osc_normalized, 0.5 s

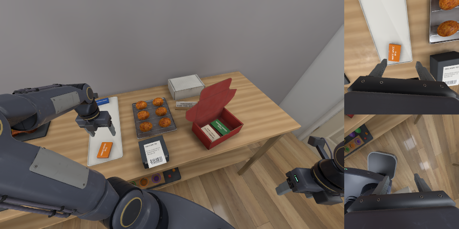R 279 -262 1061, 1 -3 -100, 28 -96 3, 70. L 257 447 1000, 0 0 -100, 42 -91 0, 80. Base. Camera 43 30 1527, 61 25 -75, 38 -93 0

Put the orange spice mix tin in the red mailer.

[0.003, 0.001, -0.001, 0.000, 0.000, 0.000, -0.26, -0.126, 0.110, -0.330, 0.005, 0.001, -0.046, -0.46, 0.000, 0.000, 0.000]
